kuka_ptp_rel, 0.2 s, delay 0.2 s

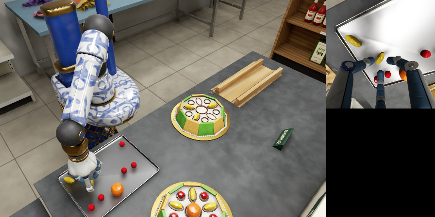R joints 9 35 -37 100 25 54 -96, 438 -278 899, 0 1 -100, 77 64 0, 33, tips 0 -24 147, 21 12 146, -21 12 146. Torso joints 495. Base. Camera 940 -403 1675, -53 49 -69, 68 74 1

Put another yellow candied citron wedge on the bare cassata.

GRIP(33.0)
